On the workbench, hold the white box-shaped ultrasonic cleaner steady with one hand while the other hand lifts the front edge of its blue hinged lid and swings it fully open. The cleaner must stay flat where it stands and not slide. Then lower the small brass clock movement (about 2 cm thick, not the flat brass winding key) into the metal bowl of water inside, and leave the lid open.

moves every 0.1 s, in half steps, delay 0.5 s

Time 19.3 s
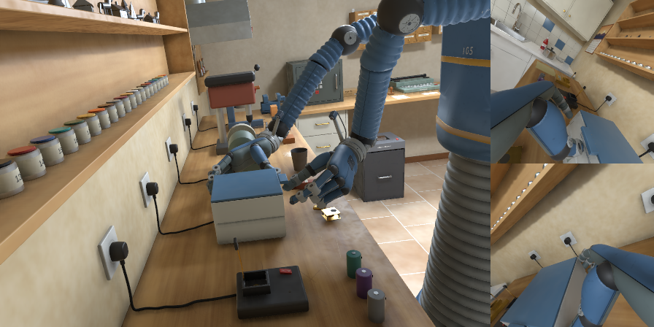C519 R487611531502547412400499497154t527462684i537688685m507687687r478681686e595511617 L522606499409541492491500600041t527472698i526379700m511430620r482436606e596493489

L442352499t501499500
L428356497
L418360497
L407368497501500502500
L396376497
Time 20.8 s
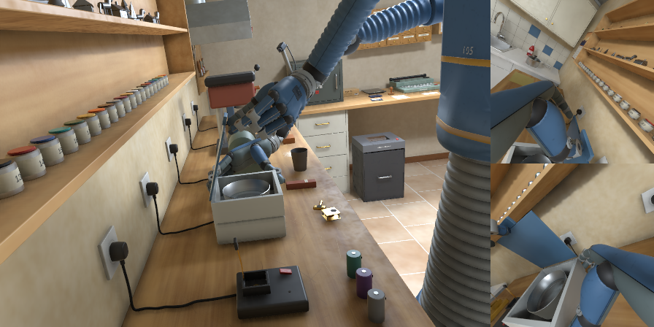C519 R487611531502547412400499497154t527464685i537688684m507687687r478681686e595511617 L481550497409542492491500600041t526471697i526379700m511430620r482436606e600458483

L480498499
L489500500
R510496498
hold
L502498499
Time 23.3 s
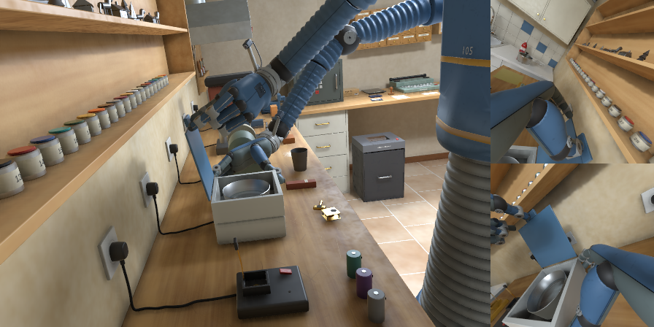C519 R487611531502547412400499497154t527464685i537689685m507687687r478681686e594510617 L461546497409541493492500600041t526471698i526379700m511430620r482436606e598466488

hold
Rt497502501i500493503m500496501 L517498500
Rt500501500i500498501m500499500 L532500499
Rt499499499i500501499m500501499r500501499 L558506500499504498500
Rt497498499i500502498m500502498r500503498 L579512500496510495500
Rt498496498i500503497m500503497r500504497 L602522498495520491500
R510492503502498499500t500493497i500503496m500504496r500506495 L616528495491528488500
R510480509t501488489i500508491m500509490r500519484 L626536493488536485500
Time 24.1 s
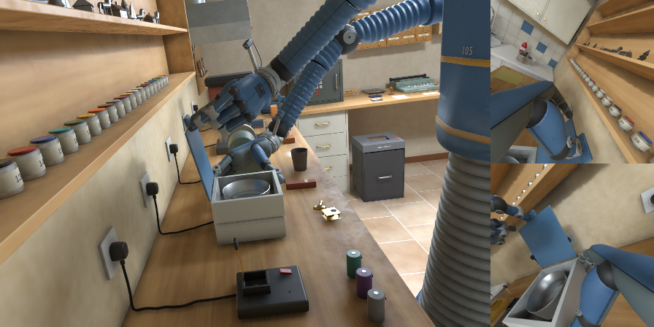C519 R487611531502546411400499497154t527464685i537689684m507687687r478681686e594510617 L462547497409541493492500600041t526471698i526379700m511430620r482436606e598465487

R509464518t502489488i500508490m500510489r500516485 L628540492487542482500
R508436531t501494491i500506493m500508492 L628546492485546478500
R508412544r500503496 L628552492484548476500
R514388553t500499499m500501500 L628558494484548476500
R517372562 L628564494484548476500
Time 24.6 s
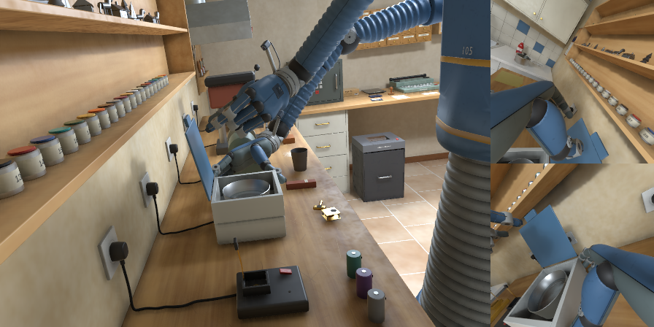C519 R487611531503546412400500496154t525458682i537693680m507692682r478686682e594509617 L477550497410543501502503600041t526471698i526379700m511430620r482436606e602454478

R521364567 L626566495485548478500
R525362572 L623572498485548478500
R529366581 L619574498485548478500
R532374584 L616580501485548478500
R531388587 L610582501484550476500
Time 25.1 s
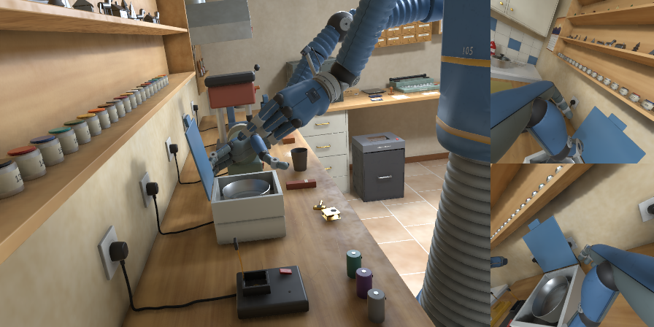C519 R488599537502547412400499498154t526449672i537700672m507701673r478701668e592490622 L500560496419555521532511594041t526471698i526379700m511430620r482436606e608444464

R531406580 L605584501484550476500
R525428565 L598586504484550476500
R518450549 L591588504485550478500
R511470530 L581590505485548478500
R506484517497496499500 L571592507483548479500
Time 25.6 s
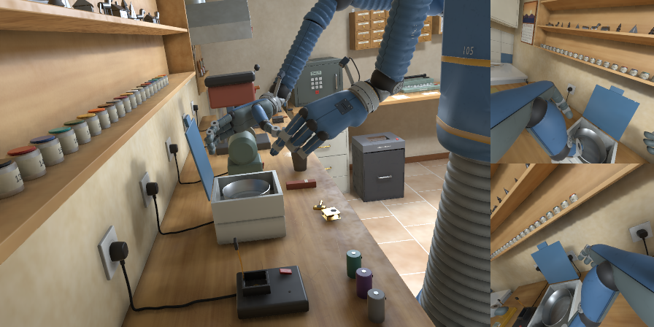C519 R492575550501548412400499499154t526449672i537700672m507701673r478701668e594464631 L523574497437568538561513579041t526471698i526379700m511430620r482436606e612442453

L561596509483548479500
L550596513483548479500
L540596515486542480500
L532590516487536483500
L522574513491526486500
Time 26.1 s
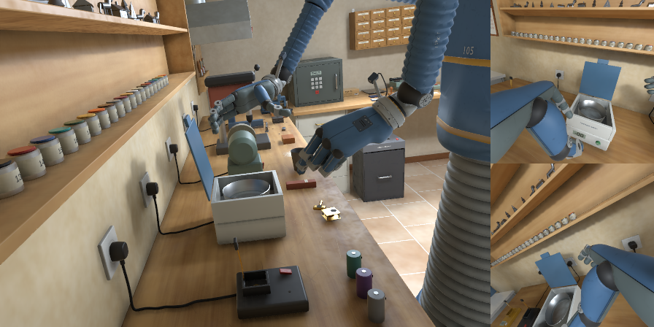C519 R496564560502548412400500497154t526449672i537700672m507701673r478701668e596455636 L539589498458578546582510557041t526471698i526379700m511430620r482436606e614445446

L515556511493520492500
L509534507
hold
hold
hold
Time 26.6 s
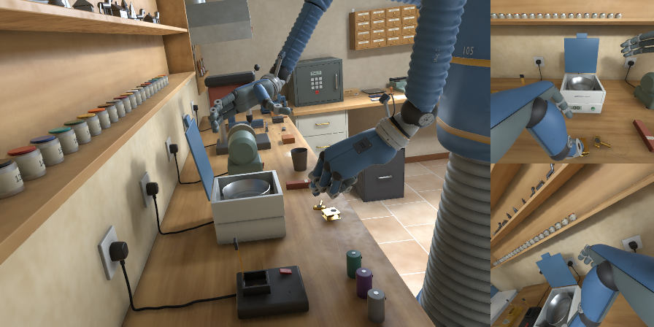C519 R496563561503547412400500496154t526449672i537700672m507701673r478701668e596455637 L550610500485587547596502528041t526471698i526379700m511430620r482436606e611454444

hold
hold
hold
R506496504 L501496504
R507494506 L500496504
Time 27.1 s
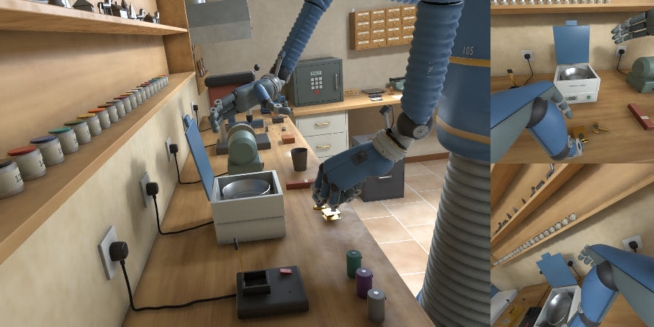C519 R496563561504547412400500496154t526449672i537700672m507701673r478701668e596455637 L552616501490588546598500521041t526471698i526379700m511430620r482436606e609458445

L500496506
hold
hold
hold
L502508506
L500520511
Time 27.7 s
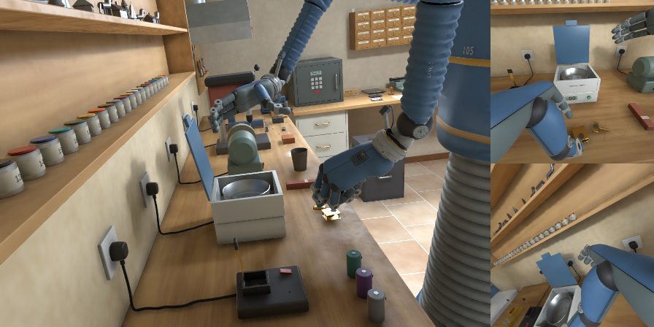C519 R496563561504547412400500496154t526449672i537700672m507701673r478701668e597454637 L552616501490588546598500521041t526471698i526379700m511430620r482436606e609458445

L498538518
L495550526
L495552527
L495546527
L500534522
